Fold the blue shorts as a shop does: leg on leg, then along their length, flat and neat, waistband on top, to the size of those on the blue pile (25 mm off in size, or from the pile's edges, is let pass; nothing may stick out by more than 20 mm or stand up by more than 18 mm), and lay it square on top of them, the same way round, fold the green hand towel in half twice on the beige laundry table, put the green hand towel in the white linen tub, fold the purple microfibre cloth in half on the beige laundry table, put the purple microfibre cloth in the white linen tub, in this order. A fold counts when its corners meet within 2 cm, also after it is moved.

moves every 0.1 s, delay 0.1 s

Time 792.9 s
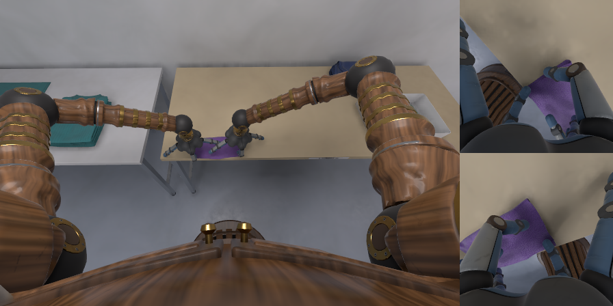C562 R511718376497599513527513405048t500466679i646500657m500534679r354500658e594585349 L452718371497599513478487597046t500534679i646500658m500468678r354500657e373590330

R500500498 L500501499501499501500m500495502
R500493496502498500500 L500500498504497502500
R499486494504497501500m499505502 L500499497508496502500m500495502
R500485492505498502500m499500500 L500498496511496503500m500495502
R501487490507499503500m500496499 L500498496512495504500
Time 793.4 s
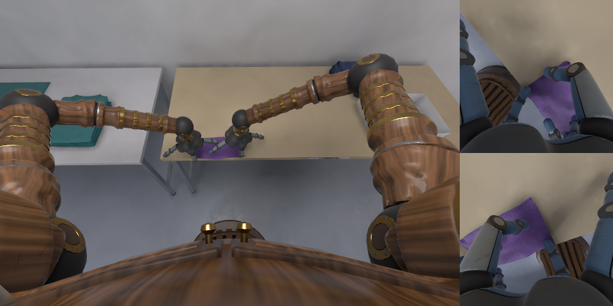C562 R511715375496599516530516406052t500466679i646500657m500538681r354500658e596583349 L452718370495598518475481595047t500534679i646500658m500467678r354500657e373591329

R502490488508500503500 L500498496513495504500m501495503
R503492486509501503500m501497499 L500498496514496505500
R503494486509501503500 L501498495514498505500m501495502
R502495485509502503500m500499499 L502498496514500505500
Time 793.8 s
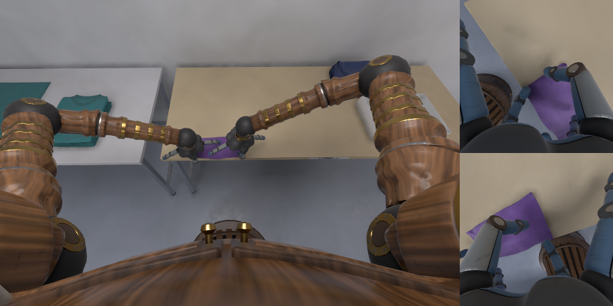C562 R511710371492596527529528409049t500466679i646500657m500535680r354500658e602584347 L451716370488593535470463588048t500534679i646500658m499466679r354500657e372597327

R501497485509502503500 L502499496514500506500
R502498485509502502500 L501499495515500506500m501495502
R502498485509502502500 L502499495515500505500
R502498486509502503500 L502499495514500505500
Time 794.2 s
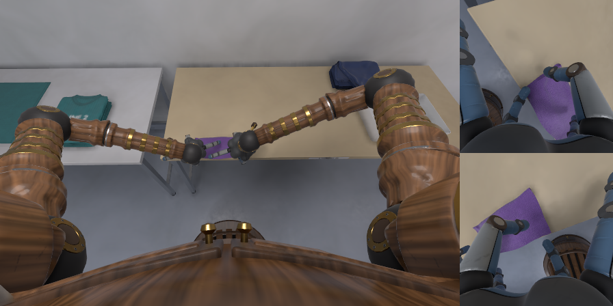C562 R512709365489591540525541413048t500466679i646500657m500534679r354500658e608590342 L451715369482582554474443578049t500534679i646500658m500466679r354500657e375603326

R502500486509502502500 L501500495513500505500m501496501
R502500487508502502500 L501500496512500505500
R502500487507502502500 L501500497512500504500
R501499490507502502500 L501500496510500504500
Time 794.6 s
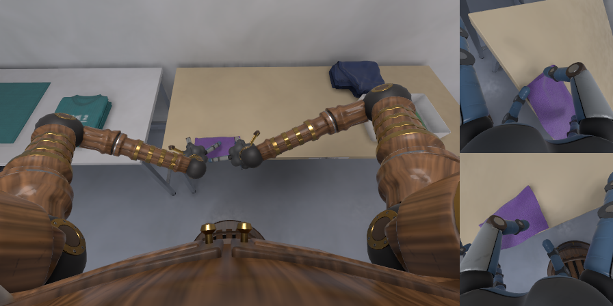C562 R512708360487585552521553418048t500466679i646500657m500534679r354500658e611599338 L452714368477570568478428566049t500534679i646500658m500466679r354500657e380610326

R500499493 L501500497506500503500
Lm500495502
hold
L500500499
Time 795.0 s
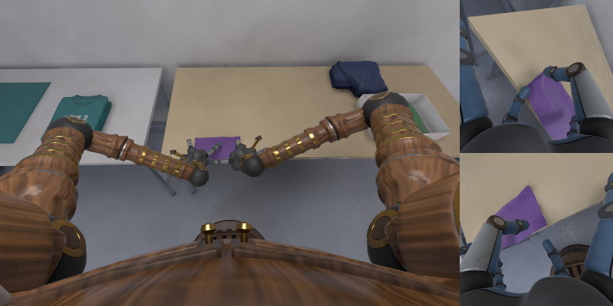C562 R512708357487581557519558421048t500466679i646500657m500534679r354500658e611603336 L452714367475562574480422559048t500534679i646500658m501466679r354500657e383613326

R500500499 L500497499
L500494499499500499500
L500490498497501499500m499496501
L500487495496502499500m499500500
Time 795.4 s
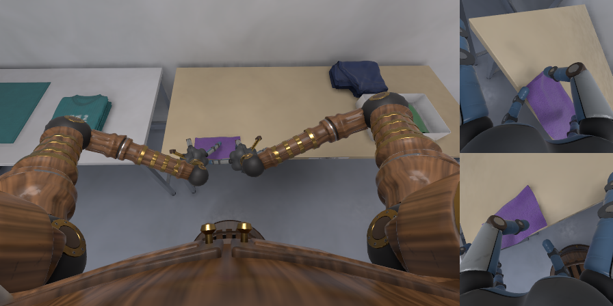C562 R512708357487581557519558421048t500466679i646500657m500534679r354500658e611603335 L452712367476563573480423560052t500534679i646500658m501462680r354500657e382612326

L501486490495503498500m500503499
L501487487494504498500m500504499
L502490487494504498500m500503499
L502494489494504498500m500502499
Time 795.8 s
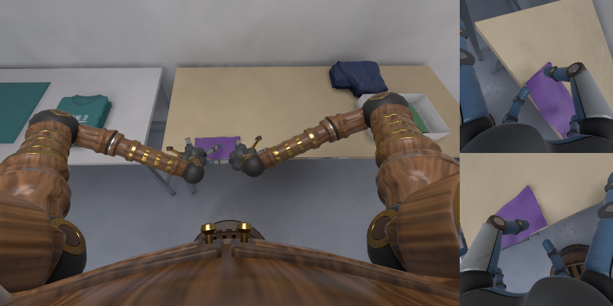C562 R512708357487581557519558421048t500466679i646500657m500534679r354500658e612603335 L453707362481570569481428567050t500534679i646500658m500464680r354500657e378606327

L502497493496503499500
hold
hold
L501499499
hold
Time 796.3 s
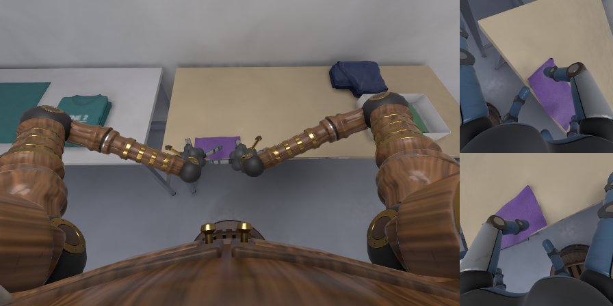C562 R512708357487581557519558421048t500466679i646500657m500534679r354500658e612603335 L453706360484573566483432571049t500534679i646500658m500466679r354500657e375602327

hold
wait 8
R499499506501499500500 L501500506500499500500
R498499514502498500500 L501500512499498500500
R497499518502497501500 L502501515499498500500
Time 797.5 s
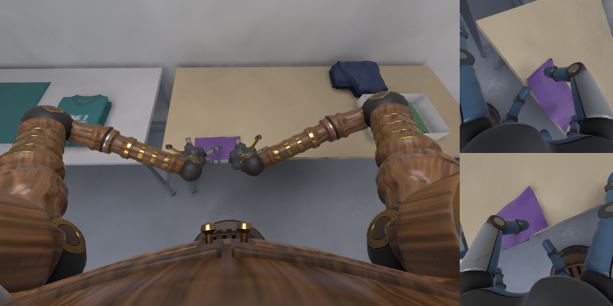C562 R512708359487581558519559422048t500466679i646500657m500534679r354500658e611602336 L453706362483573566482432571049t500534679i646500658m500466679r354500657e376603327

R497499518502497501500 L502501516500498499500
R498500519502497501500 L503502516500498499500
R497500518502497501500 L503503516499498500500
R497501517503497501500 L502505514499497500500
